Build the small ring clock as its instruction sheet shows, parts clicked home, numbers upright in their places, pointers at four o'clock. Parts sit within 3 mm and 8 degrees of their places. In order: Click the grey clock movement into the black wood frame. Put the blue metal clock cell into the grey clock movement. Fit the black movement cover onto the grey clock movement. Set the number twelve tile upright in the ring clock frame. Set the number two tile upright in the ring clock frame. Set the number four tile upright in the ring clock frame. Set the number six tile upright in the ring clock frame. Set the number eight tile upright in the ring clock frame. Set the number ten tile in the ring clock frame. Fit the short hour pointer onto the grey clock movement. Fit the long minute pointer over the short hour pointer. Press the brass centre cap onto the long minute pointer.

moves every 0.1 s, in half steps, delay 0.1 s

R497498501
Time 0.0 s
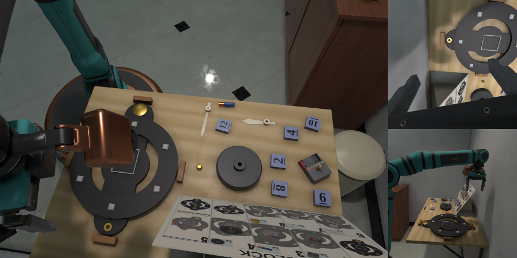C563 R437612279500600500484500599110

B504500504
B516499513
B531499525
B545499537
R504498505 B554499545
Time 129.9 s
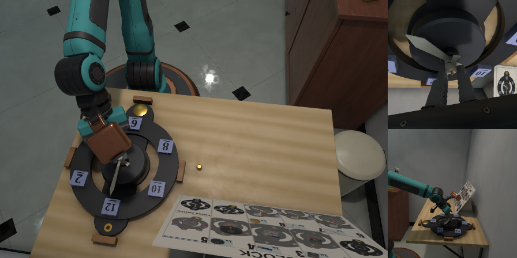C563 R444670316521584450592500539016

R497518501
hold
hold
R498510499
R498504499
R498498499
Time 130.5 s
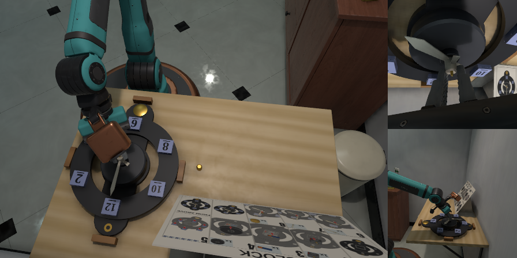C563 R445670316521583449592500539016

R498494499
hold
R497492501
hold
hold
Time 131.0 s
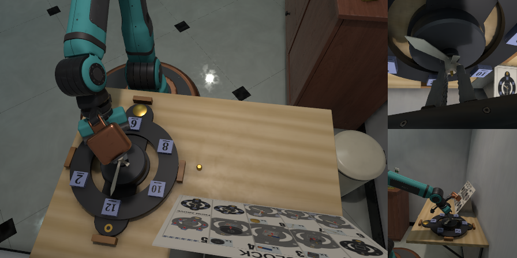C563 R444670316521584450592500539016

hold
hold
R497492501500500500520
hold
R499492502
hold
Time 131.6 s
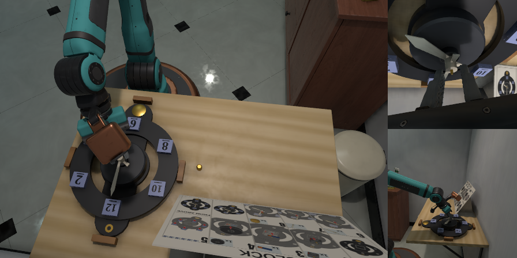C563 R444669316521584450592500539036

hold
hold
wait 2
R502476501
R511456505
R543452511
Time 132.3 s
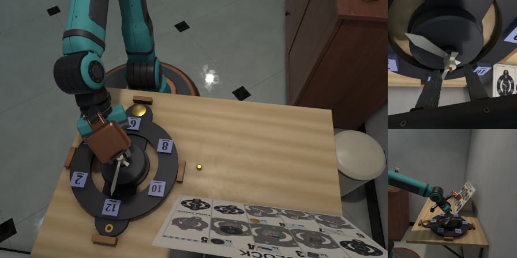C563 R445666316521584450592500539036

R575468517498502499500
R601490517
R609506515497504498500
R612520514498504499500
R614526515497504498500
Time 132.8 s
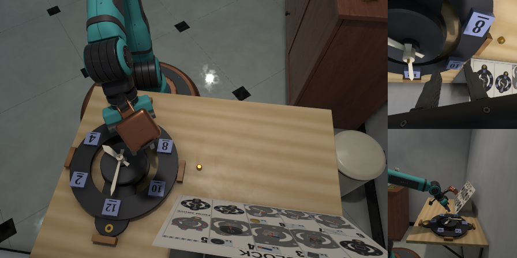C563 R466664319520583448593501536036

R614530515499504497500
R610534513498504496500
R602538508499504497500
R588544504
R563542495
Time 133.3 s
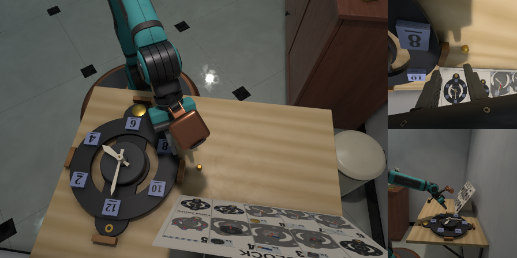C563 R489671322518583447594500533036

R538538489
R516524489
R504512493498500499500
R498502499
hold
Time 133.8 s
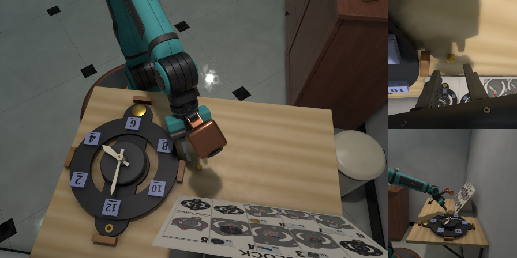C563 R494677320519582446594500533036

hold
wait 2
R502514489
R506530480
R507540474502502501500
R507538474
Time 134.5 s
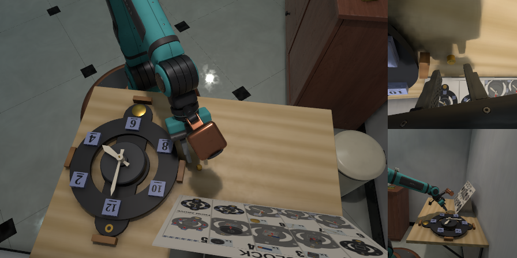C563 R495680318519582446594500533036

R506530480
R502522485
R500512493
hold
hold
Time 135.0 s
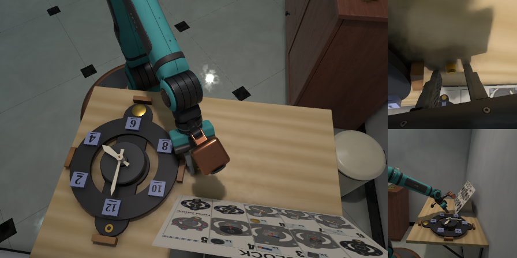C563 R496686314518583447595500532036

hold
hold
hold
R499496502
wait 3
R497496501500500500464
hold
hold
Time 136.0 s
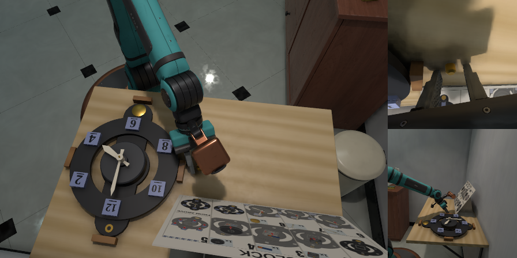C563 R496686314518583447595500532015

R497498501
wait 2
R494474501
R489446502
R470416502
R448408503
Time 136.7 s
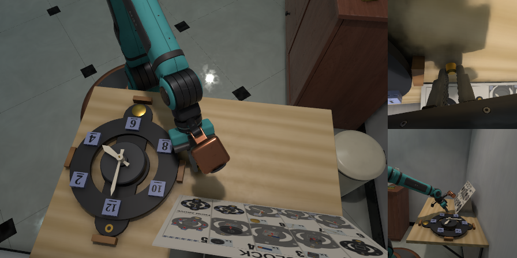C563 R495680314518583447595500532015

R418420502
R395438504
R381456505
R376464504500500500500
R375468503
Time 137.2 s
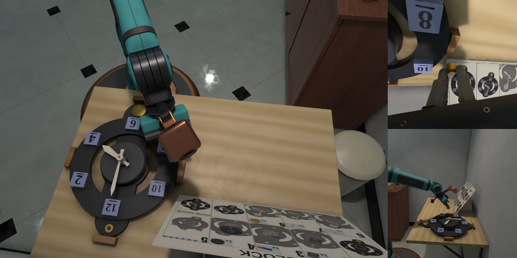C563 R476666315519583447594500533015

R375472503
R379480504
R389488503
R413504502
R441516500
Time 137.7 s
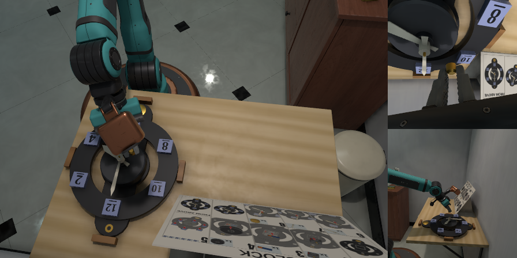C563 R450661316519582447594499533015

R469518500
hold
hold
hold
R497500501
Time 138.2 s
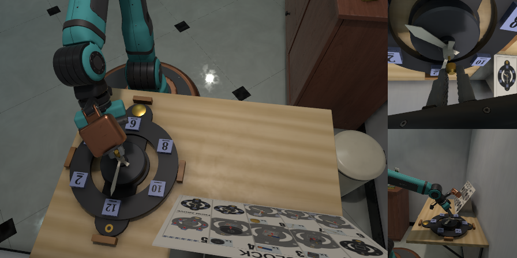C563 R444663316518583447595500533015

hold
R498502499500498500500
R497506498497496501500
R497510498
R498512499
R500512500
R498512499
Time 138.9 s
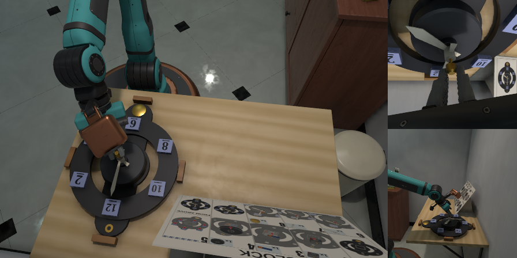C563 R444665316519582446594501534015

R498512499
R497514501
R497514501
R497516501
R498518499
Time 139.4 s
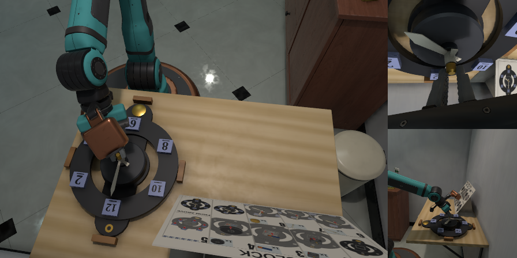C563 R444668316519582445594501534015

hold
R498512499
R498504499
R498498499
R498494499
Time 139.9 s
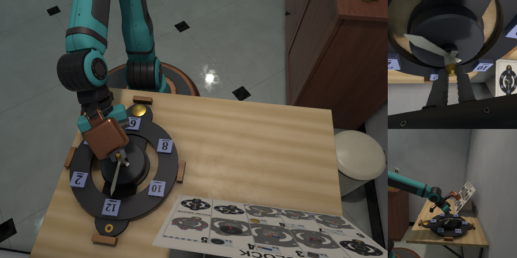C563 R444668316519582446594501534015

R498490499
hold
hold
R497492501
hold
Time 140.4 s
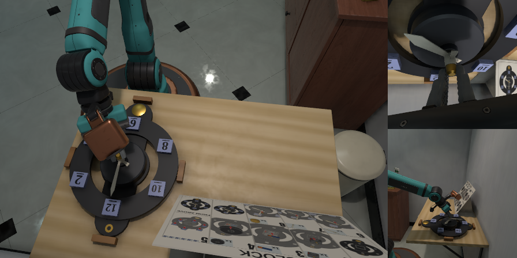C563 R444668315519582447594501534015

hold
hold
R499492502500500500519
hold
hold
R497498501
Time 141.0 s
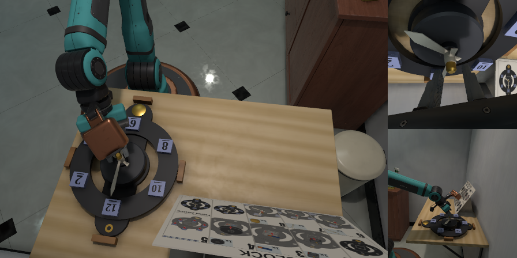C563 R444667316519582447594501534034

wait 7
R498500499
hold
hold
R499480502
R498456503
R496432510
R493420515
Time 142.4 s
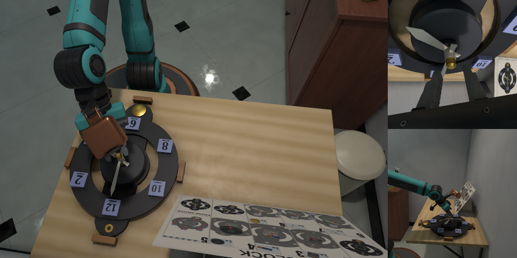C563 R444662316519582447594501534034

R492414521
R489414524
R488418526
R488422526
R490434522
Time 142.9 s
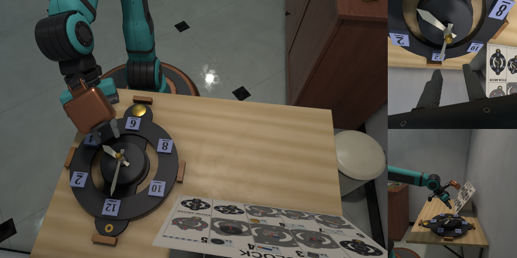C563 R442644321519582447594501534034

R494450517
R495472508
hold
hold
hold
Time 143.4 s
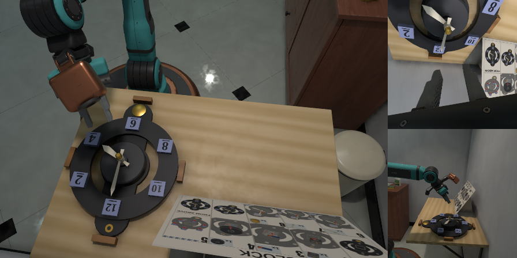C563 R441636324519582446594501534034

hold
hold
hold
hold
hold
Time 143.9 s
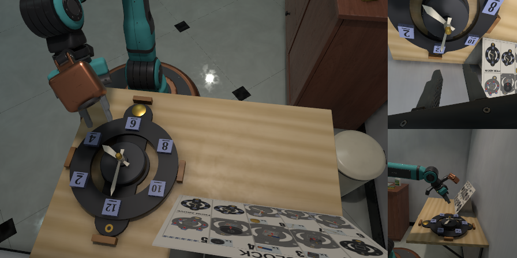C563 R441636324519582447594501534034

hold
hold
hold
hold
hold
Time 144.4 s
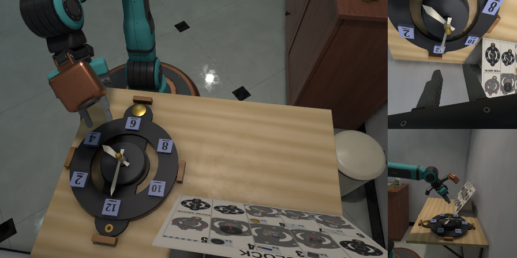C563 R441636324519582447594501534034

done
